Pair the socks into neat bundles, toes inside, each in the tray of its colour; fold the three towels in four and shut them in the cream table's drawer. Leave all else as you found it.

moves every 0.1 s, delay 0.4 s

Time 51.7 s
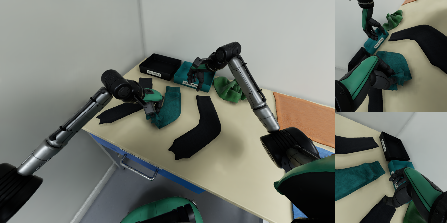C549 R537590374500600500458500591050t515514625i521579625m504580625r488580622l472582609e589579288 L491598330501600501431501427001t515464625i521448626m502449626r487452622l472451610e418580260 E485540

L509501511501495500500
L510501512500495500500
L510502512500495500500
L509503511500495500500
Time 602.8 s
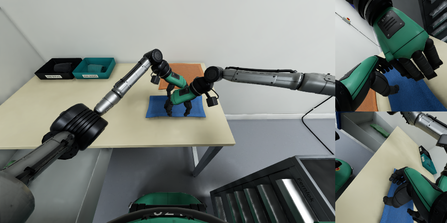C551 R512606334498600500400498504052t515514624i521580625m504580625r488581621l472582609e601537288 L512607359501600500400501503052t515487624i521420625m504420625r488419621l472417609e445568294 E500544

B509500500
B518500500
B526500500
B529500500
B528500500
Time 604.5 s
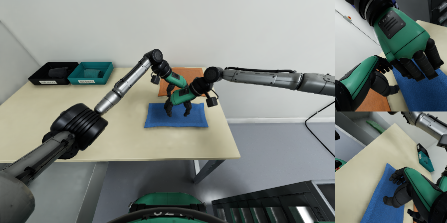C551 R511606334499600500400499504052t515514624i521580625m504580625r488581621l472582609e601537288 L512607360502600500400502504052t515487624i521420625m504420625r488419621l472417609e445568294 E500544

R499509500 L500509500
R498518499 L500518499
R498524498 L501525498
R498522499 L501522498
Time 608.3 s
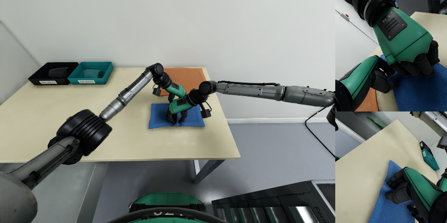C551 R510619335498600501400498504018t515527625i521560626m504561625r488558622l473560609e598544289 L513620359502600500400502504020t515474625i521440626m504439625r488443622l472441609e447572292 E500544

Rm500493499r500494499l500495500 Li500508498m500507499r500505500
Ri500493498m500493499r500495499 Li500506498m500506499
Ri500498499m500493499 Li500503499m501506499
Rt501514497i499494498m500496498 Lm501507499
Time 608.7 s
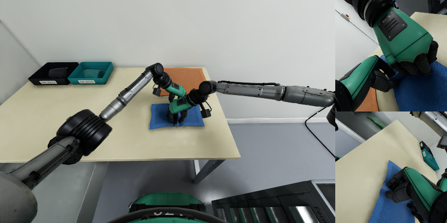C551 R510619335498600501400498504012t515529625i521556626m504556626r487553622l472553610e598544289 L513620359502600500400502504014t515474625i521445627m504443626r488449622l472447609e447572292 E500544

Rt503530490i498486494m501493495 Lt501489498i499505498m501503498
Rt505543481i497478490m501489493 Lt502472492i498514494m500507496
Rt506545477i497475488m501487493 Lt504459483i497522490m501510494
Lt505456479i497524488m501512494
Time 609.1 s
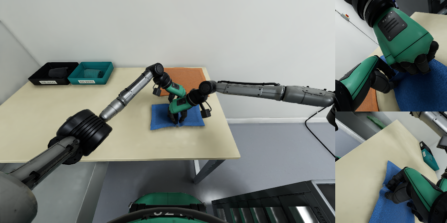C551 R510619335498600501400498504011t515527625i522552626m504552627r487548622l472549610e598544289 L513620359502600500400502504012t515475625i522448626m504448626r488453622l473451609e447572292 E500544

Rt507544477i497475487m502486493 Li498525487m501513493
Rt507545477m503486493 Lt504458479i497525487m500514493
hold
Ri497475487 Li497526487m499514493
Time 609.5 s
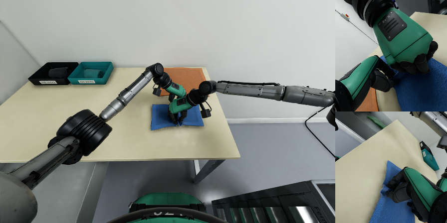C551 R510619335498600501400498504005t514531625i521550626m502552626r487548622l472549610e598544289 L513620359502600500400502504005t516469624i521449626m505448626r488453622l473451609e447572292 E500544

Rm500485492 Lt504458478i497526486m500515492
hold
Lt505457478m502515493
L499503501t504457478
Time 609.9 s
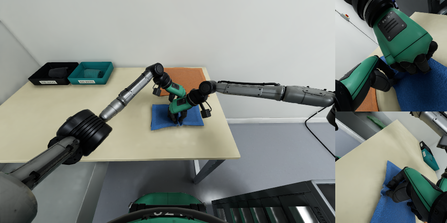C551 R510619335498600501400498504004t514532625i521550626m506552626r487549622l472549610e598544289 L513620359502600500400502504004t516468624i521449626m505449626r488453622l473451609e447572292 E500544

hold
Lm501515492
hold
hold
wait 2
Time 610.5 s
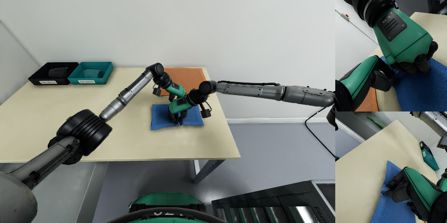C551 R510619335498600501400498504004t514532625i521550626m505552626r487548622l472549610e598544289 L513620359502600500400502504003t517468624i521449626m504450627r488453622l473451609e447572292 E500544

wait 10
R501500499 L498500501
R501497499e500495501 L498496501
R501491499 L499492501
R500486499 L499487501
R500481499 L499482500
R500479500 L500478500
R500478499 L500478500
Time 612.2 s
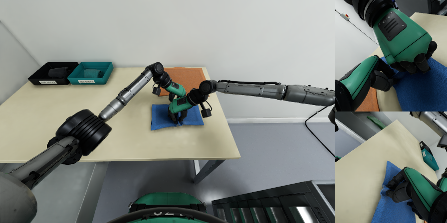C551 R510618334498600500400498504004t514532625i521550626m505552626r487549622l472549610e599543289 L512619359502600500400502504003t517468624i521449626m503450627r488453622l473451609e447572292 E500544

R500479499 L500478500
R500478499 L499478500
R500478499499499500500e502489499 L499478500500499500500
R500478499e501488500 L499479500
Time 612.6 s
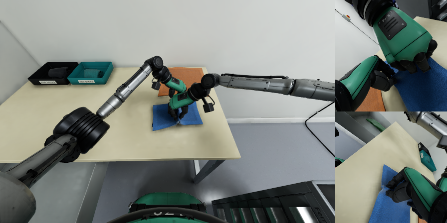C551 R510611334498600500400498504004t514532625i521550626m505552626r487549622l472549610e600540288 L512612359502600500400502504003t517468624i521449626m503450627r488453622l473451609e446571292 E500544

R499478499500499500500 L499479500
R499479499 L499478500499499500500
R500478499500499500500 L499478500
R500478499 L499478499
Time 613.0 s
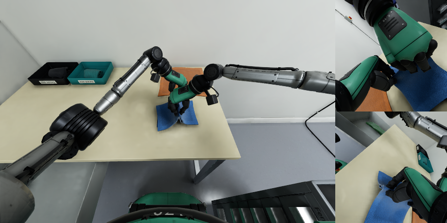C551 R511602334498600500400498503004t515532625i521550626m505552626r487549622l472549610e601536288 L512603359502600500400502503003t517467624i521449626m503450627r488453622l473451609e445568294 E500544

R500478498 L499478499
R499479498 L498478499500499500500
R499478499500499500500 L498479499
R499479498e500489499 L498478498
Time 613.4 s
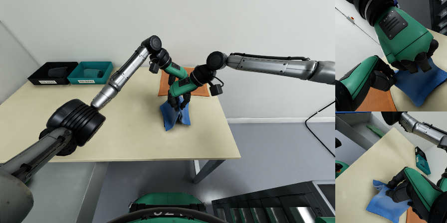C551 R510593333498600500400498502004t515532625i521550626m505552627r487549622l472549610e602532287 L512595359502600500400502502003t517467624i521449626m503450627r488453622l473451609e444566295 E500544

R500479498 L499478498500499500500
R500480498 L499480499
R499483499500499500500 L499483499
R499487499 L499487499
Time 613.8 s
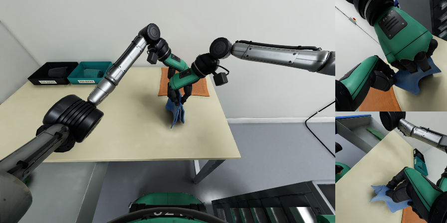C551 R510584333498600500400498501004t515532625i521550626m505552627r487549622l472549610e602529287 L511586358502600500400502501003t517467624i521449626m503450627r488453622l473451609e443563296 E500544

R500491499 L499491499
R500495499 L499495500
hold
hold
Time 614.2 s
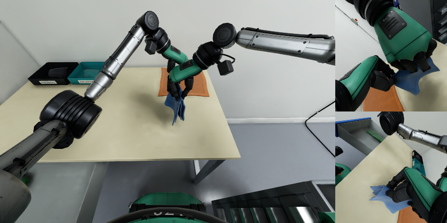C551 R510577333498600500400498500004t515532625i521550626m505552627r487549622l472549610e602526286 L511578358502600500400502500003t517467624i521449626m503450627r488453622l473451609e443560297 E500544

L500500500
hold
hold
hold
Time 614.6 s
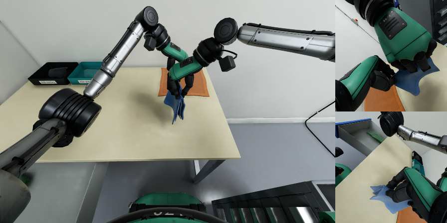C551 R510576332498600500400498500004t515532625i521550626m505552627r487549622l472549610e602525286 L510577358502600500400502500003t517467624i521449626m503450627r488453622l473451609e443559298 E500544

hold
hold
hold
hold
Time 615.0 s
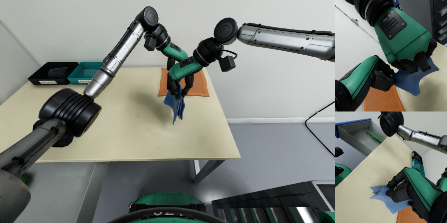C551 R510576332498600500400498500004t515532625i521550626m505552627r487549622l472549610e602525286 L511577358502600500400502500003t517467624i521449626m503450627r488453622l473451609e443559298 E500544

hold
hold
hold
B499500500
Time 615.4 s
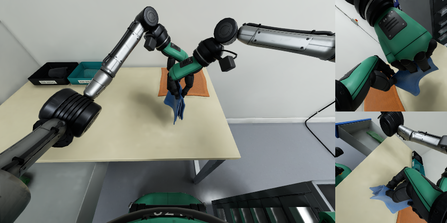C551 R510576332498600500400498500004t515532625i521550626m505552627r487549622l472549610e602525286 L511577358502600500400502500003t517467624i521449626m503450627r488453622l473451609e443559298 E500544

B493500500
B482500500
B469500499
B458501499
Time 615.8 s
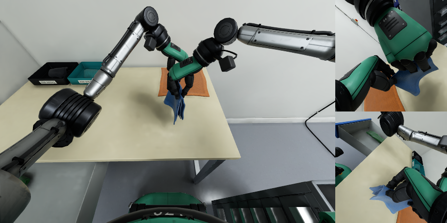C551 R510576332498600500400498500004t515532625i521550626m505552627r487549622l472549610e602525286 L511577358502600500400502500003t517467624i521449626m503450627r488453622l473451609e443559298 E500544

R500496494 B448501499
B440501499
B434500499
B430501499
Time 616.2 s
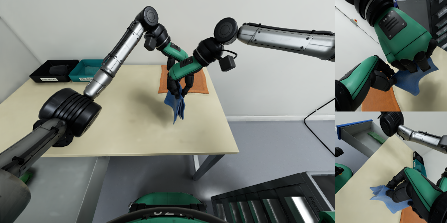C551 R510576332498600500400498500004t515532625i521550626m505552627r487549622l472549610e602525287 L511577357502600499400502500003t517467624i521449626m503450627r488453622l473451609e443559298 E500544

B428501499
B429501499
B432501499
B436501499
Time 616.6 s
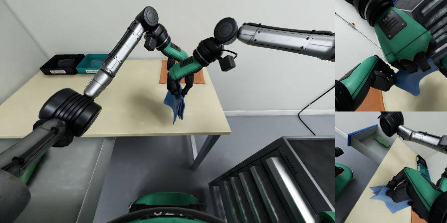C551 R510576332498600500400498500004t515532625i521550626m505552627r487549622l472549610e603525289 L511577358502600500400502500003t517467624i521449626m503450627r488453622l473451609e443559301 E500544

B443501499
B451500499
B461500499
B472500499
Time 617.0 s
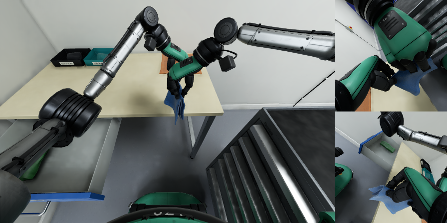C550 R510575333498600500400498500004t515532625i521550626m505552627r487549622l472549610e602525290 L511577358502600500400502500003t517467624i521449626m503450627r488453622l473451609e443559302 E500544

B485500500
B495502500
B500508500
B500517500
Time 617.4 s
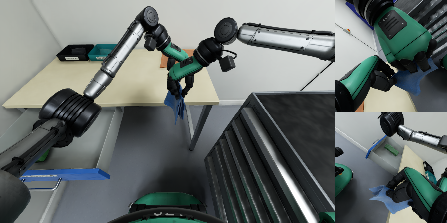C550 R510575333498600501400498500004t515532625i521550626m505552627r487549622l472549610e602525289 L511577358502600500400502500003t517467624i521449626m503450627r488453622l473451609e443559300 E500544

B498527500
B496535500
B496543500
B496550500
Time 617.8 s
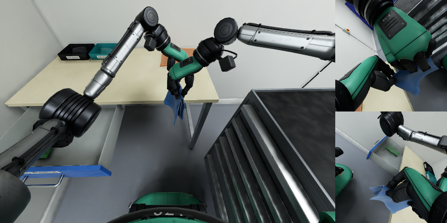C551 R510576332498600500400498500004t515532625i521550626m505552627r487549622l472549610e602525286 L510577358501600500400501500003t517467624i521449626m503450627r488453622l473451609e443559297 E500544

B496556500
B495560500
B495563500
B495566500
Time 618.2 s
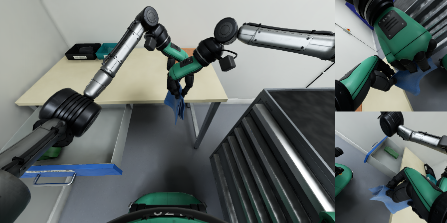C550 R510575333498600500400498500004t515532625i521550626m505552627r487549622l472549610e605525287 L510577358501600500400501500003t517467624i521449626m503450627r488453622l473451609e446559299 E500544

B495567500
B494566500
B495564500
B495560500
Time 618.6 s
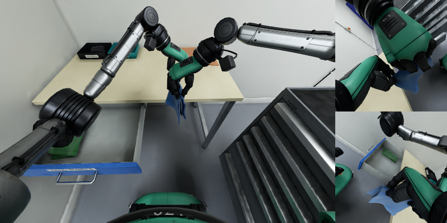C551 R510576332498600500400498500004t515532625i521550626m505552627r487549622l472549610e606525286 L511577358502600500400502500003t517467624i521449626m503450627r488453622l473451609e446559298 E500544

B496556500
B496550500
B497544500
B497536500
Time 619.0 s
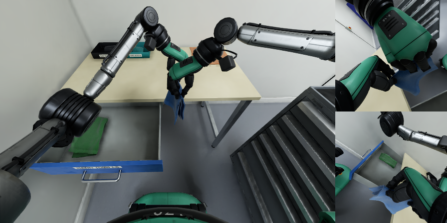C551 R510576332498600500400498500004t515532625i521550626m505552627r487549622l472549610e606525286 L511577358502600500400502500003t517467624i521449626m503450627r488453622l473451609e447559298 E500544

B497527500
B498518500
hold
hold
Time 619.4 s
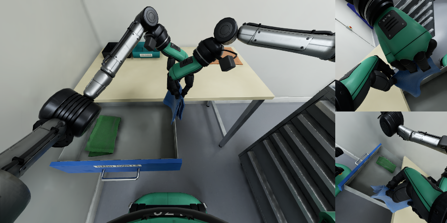C551 R510576332498600500400498500004t515532625i521550626m505552627r487549622l472549610e605525286 L511577358502600500400502500003t517467624i521449626m503450627r488453622l473451609e446559298 E500544

hold
hold
hold
hold
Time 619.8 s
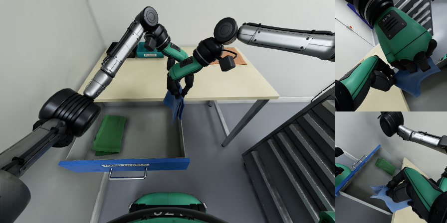C551 R510575333499600500400499500004t515532625i521550626m505552627r487549622l472549610e603525286 L511577358502600500400502500003t517467624i521449626m503450627r488453622l473451609e444559298 E500544

hold
R496500499 L496500499
R491500498500500501500 L490500498500500501500e488500499
R482500496 L482500496e480499499
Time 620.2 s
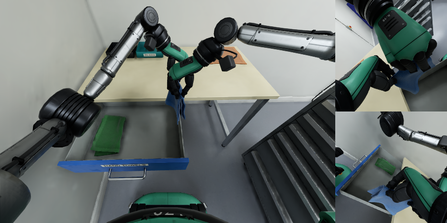C551 R510576332498600500400498500004t515532625i521550626m505552627r487549622l472549610e602525286 L511577358502600500400502500003t517467624i521449626m503450627r488453622l473451609e443559298 E500544

R476501494500500502500 L475500495500500502500e477500497
R470502493500500502500 L470502494500500502500e477504495
R469504493500500502500 L467504494500499502500
R467505493500500502500 L467505494500499502500
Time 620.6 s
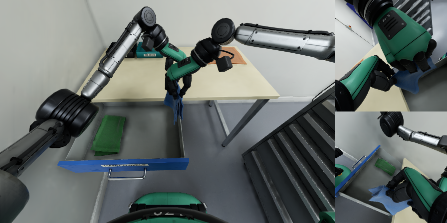C551 R507576332497600500400497500004t515532625i521550626m505552627r487549622l472549610e601525287 L508577357501600500400501500003t517467624i521449626m503450627r488453622l473451609e441560297 E500544

R467506493500500503500 L466505494500500503500
R467506493500500503500e481502511 L466506494499500503500
R468507493500500503500e481500510 L466506494499500503500
R468507493501500503500e479500510 L467507494500500503500
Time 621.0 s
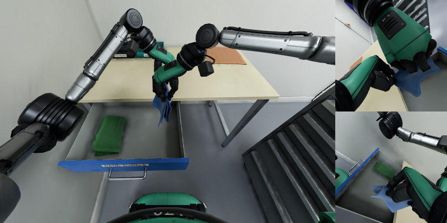C551 R496577330495600500400495500004t515532625i521550626m505552627r487549622l472549610e596525291 L496578355498600500400498500003t517468624i521449626m503450627r488453622l473451609e432561296 E500544

R468508493501500503500e480503509 L468507495500500503500
R469509493500500503500e479505509 L468509495500500503500
R469512493500500504500e480507508 L468511494500500503500
R469514493500500504500e477506508 L468513494500500504500
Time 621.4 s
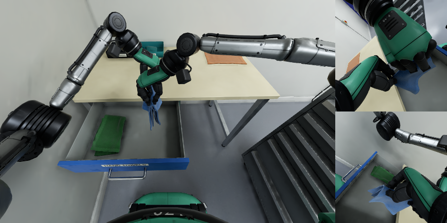C551 R483579327491600500400491500004t515532625i521550626m505553627r487549622l472549610e588526295 L483581352494600500400494500003t517468624i521449626m503450627r488453622l473451609e423564292 E500544

R469515493500500504500 L468515494500500504500
R469516493500500503500 L468517495500500503500
R470518494501500503500t506544477 L469518495500500503500
R471520494500500504500 L470519496499500503500
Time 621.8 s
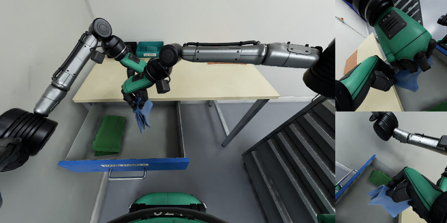C551 R470583324487599500401487499004t515533625i521551626m505553627r487549622l472549610e580527299 L470584350491600500400491499003t517468624i521449626m503450627r488453622l473451609e415565287 E500544

R472521495500500504500 L471520496499500504500
R473522496500501504500 L472521497500500504500
R474522497501500503500e477513501 L473522498500500504500
R475523498500500504500e478516500 L474522499500500504500
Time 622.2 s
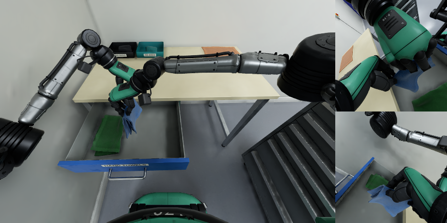C551 R458590322483599500401483499004t515533625i522551626m505553627r487549623l472549610e570531302 L458591347486599501401486500003t517468625i521449626m503450626r488453622l473451609e408567282 E500544

R476523499500500505500 L475523500500500505500
R478527499500501505500 L477525501500500505500
R479527499501501505500 L479526501500500505500
R482526498500500505500 L482526500500500505500
